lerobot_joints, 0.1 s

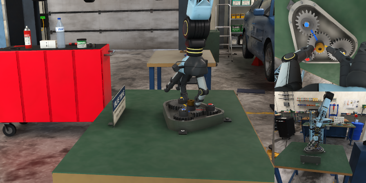R joints 9 53 -25 125 81 17 -21, 489 -278 86, 1 -7 -100, 12 -99 7, 40, tips 0 -33 175, 30 124 157, 0 30 178, -30 124 158. Torso joints 741. Camera 1228 838 446, -40 -88 -24, -91 42 -3
{"j1.pos": 8.6, "j2.pos": 53.0, "j3.pos": -25.4, "j4.pos": 124.7, "j5.pos": 80.7, "j6.pos": 16.7, "j7.pos": -20.9, "grip.pos": 26, "thumb_x.pos": 0.0, "thumb_y.pos": -33.0, "thumb_z.pos": 175.2, "index_x.pos": 30.3, "index_y.pos": 124.4, "index_z.pos": 157.3, "middle_x.pos": 0.0, "middle_y.pos": 30.3, "middle_z.pos": 177.7, "ring_x.pos": -30.3, "ring_y.pos": 123.9, "ring_z.pos": 157.8, "t1.pos": 740.7}

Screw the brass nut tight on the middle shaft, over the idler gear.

{"j1.pos": 14.0, "j2.pos": 51.4, "j3.pos": -20.0, "j4.pos": 125.3, "j5.pos": 82.4, "j6.pos": 13.0, "j7.pos": -42.8, "grip.pos": 26, "thumb_x.pos": 0.0, "thumb_y.pos": -32.9, "thumb_z.pos": 175.2, "index_x.pos": 30.3, "index_y.pos": 124.0, "index_z.pos": 157.5, "middle_x.pos": 0.0, "middle_y.pos": 30.1, "middle_z.pos": 177.7, "ring_x.pos": -30.3, "ring_y.pos": 124.7, "ring_z.pos": 157.3, "t1.pos": 740.7}
